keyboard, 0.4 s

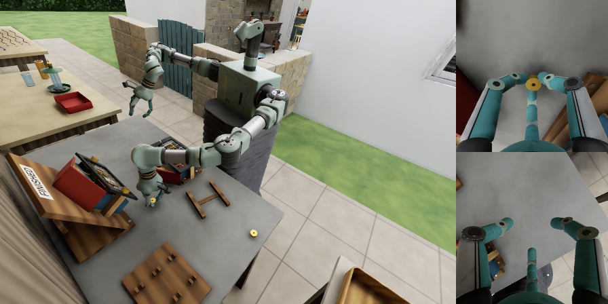R -418 564 959, -41 88 -23, 16 31 94, 70, tips 0 -43 147, 37 22 147, -37 22 147. L -228 712 523, 0 100 -1, 6 -1 -100, 20, tips 0 20 146, 13 -8 146, -16 -9 146. Base. Camera 738, 7 63 77, 99 -11 0

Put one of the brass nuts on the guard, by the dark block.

L> a3 r83 w29 i1 e10 x14 index 1 1 0
